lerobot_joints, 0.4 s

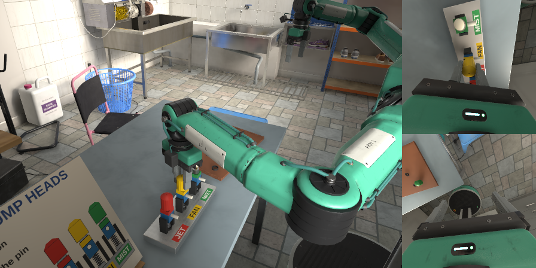R joints 112 39 -90 101 -70 100 -116, 549 -171 317, 0 0 -100, 0 -100 0, 110. L joints 36 87 -34 99 89 -93 -85, 473 600 124, -1 -2 -100, -100 9 0, 30. Torso joints 554. Camera 30 1045 642, 56 -66 -50, -75 -66 3
{"right_j1.pos": 112.4, "right_j2.pos": 39.5, "right_j3.pos": -90.4, "right_j4.pos": 101.5, "right_j5.pos": -70.2, "right_j6.pos": 99.9, "right_j7.pos": -116.3, "right_grip.pos": 100, "left_j1.pos": 36.4, "left_j2.pos": 86.8, "left_j3.pos": -34.0, "left_j4.pos": 98.6, "left_j5.pos": 88.7, "left_j6.pos": -92.8, "left_j7.pos": -84.6, "left_grip.pos": 27, "t1.pos": 554.1}

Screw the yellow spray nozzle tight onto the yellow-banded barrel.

{"right_j1.pos": 112.4, "right_j2.pos": 39.5, "right_j3.pos": -90.4, "right_j4.pos": 101.5, "right_j5.pos": -70.2, "right_j6.pos": 99.9, "right_j7.pos": -116.3, "right_grip.pos": 100, "left_j1.pos": 35.9, "left_j2.pos": 87.4, "left_j3.pos": -34.1, "left_j4.pos": 99.2, "left_j5.pos": 88.7, "left_j6.pos": -91.7, "left_j7.pos": -81.1, "left_grip.pos": 23, "t1.pos": 554.1}
